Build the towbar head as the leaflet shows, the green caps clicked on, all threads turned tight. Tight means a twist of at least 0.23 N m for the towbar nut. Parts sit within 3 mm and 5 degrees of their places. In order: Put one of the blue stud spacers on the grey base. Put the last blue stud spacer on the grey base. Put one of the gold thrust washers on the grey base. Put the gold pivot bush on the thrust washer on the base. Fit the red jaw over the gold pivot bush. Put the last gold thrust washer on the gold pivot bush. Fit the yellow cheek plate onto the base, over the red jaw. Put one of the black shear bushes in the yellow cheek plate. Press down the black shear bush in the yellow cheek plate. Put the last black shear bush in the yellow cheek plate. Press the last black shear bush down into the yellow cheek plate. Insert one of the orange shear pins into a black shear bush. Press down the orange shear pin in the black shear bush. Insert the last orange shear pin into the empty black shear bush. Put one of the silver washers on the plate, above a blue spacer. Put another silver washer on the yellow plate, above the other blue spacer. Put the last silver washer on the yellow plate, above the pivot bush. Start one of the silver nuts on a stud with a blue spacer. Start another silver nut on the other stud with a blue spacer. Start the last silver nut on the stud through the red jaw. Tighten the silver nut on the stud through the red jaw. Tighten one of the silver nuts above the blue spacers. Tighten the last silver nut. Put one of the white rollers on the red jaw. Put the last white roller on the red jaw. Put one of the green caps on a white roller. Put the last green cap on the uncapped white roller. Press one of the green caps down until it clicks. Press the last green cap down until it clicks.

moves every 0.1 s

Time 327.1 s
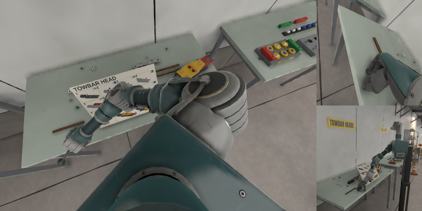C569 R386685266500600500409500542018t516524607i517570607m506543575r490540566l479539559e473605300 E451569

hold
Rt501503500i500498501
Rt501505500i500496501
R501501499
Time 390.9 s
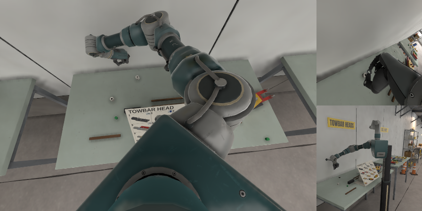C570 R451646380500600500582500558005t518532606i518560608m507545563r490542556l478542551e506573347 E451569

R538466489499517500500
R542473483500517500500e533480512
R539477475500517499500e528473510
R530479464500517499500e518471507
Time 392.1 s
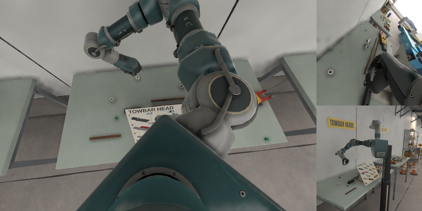C570 R471630349500600500600500507005t518532606i518560608m507545563r490542556l478542551e518551353 E451569

R500499498
hold
hold
R500500498
Rt499505497i502492496m500500499r500501500
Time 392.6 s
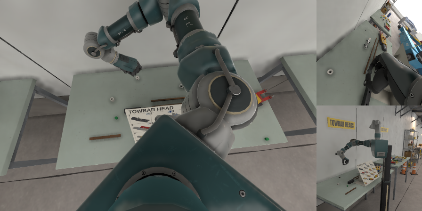C570 R470630348500600500600500507005t518532606i518560608m507545563r490542556l478542551e518551353 E451569

R500500498
hold
hold
B499498499
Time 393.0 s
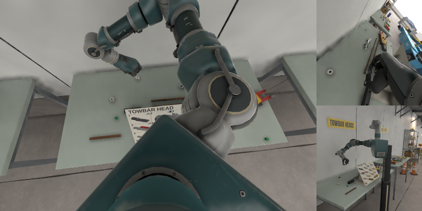C570 R470631348500600500600500507005t517532606i519560608m507545562r490543556l478542551e518551353 E451569

B495493496
B489485491
B482476485
B477468480
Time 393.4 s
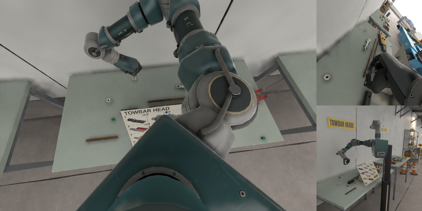C570 R472631349500600500600500507005t517532606i519560608m507545562r490543556l478542551e521551354 E451569

B473462477
B470458475
B467455472
B465453471
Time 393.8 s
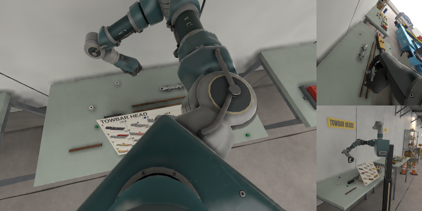C570 R471631348500600500600500507005t517532606i519560608m507545562r490543556l478542551e519551353 E451569

B464452470
B464452471
B466454471
B469458474
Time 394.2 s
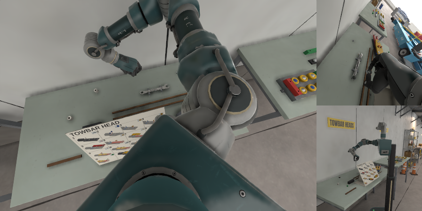C570 R470631348500600500600500507005t517532606i519560608m507545562r490543556l478542551e518551353 E451569

B473463477
B477468481
B482475484
B488483489
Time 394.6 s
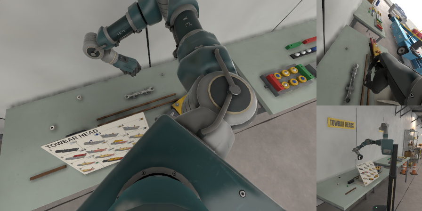C570 R470631348500600499600500507005t517532606i519560608m507545562r490543556l478542551e516551353 E451569

B494491494
hold
hold
hold
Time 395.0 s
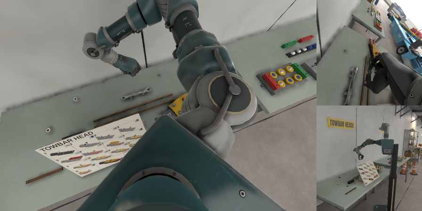C570 R470631348500600500600500507005t517532606i519560608m507545562r490543556l478542551e517551353 E451569

hold
Rt500504498
hold
hold
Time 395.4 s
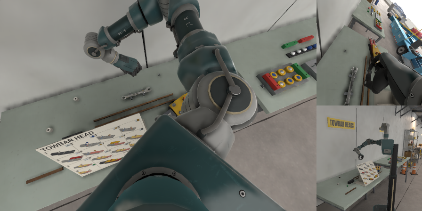C570 R470631348500600500600500507005t517532606i519560608m507545562r490543556l478542551e518551353 E451569

hold
hold
R512505492
R525512486
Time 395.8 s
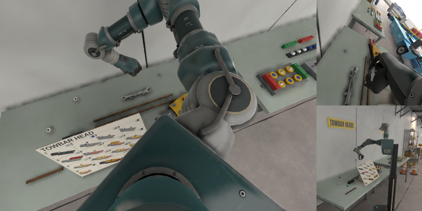C570 R472631348500600500600500507005t517532606i519560608m507545562r490543556l478542551e520551353 E451569

R536518481
R540520478
R542521476
R541521476
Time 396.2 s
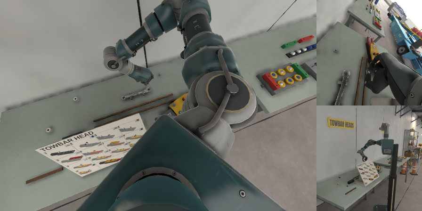C570 R488640339500600500600500507005t517532606i519560608m507545562r490543556l478542551e531555354 E451569

R541521476
R541521477e526506498
R542521477
R542521477
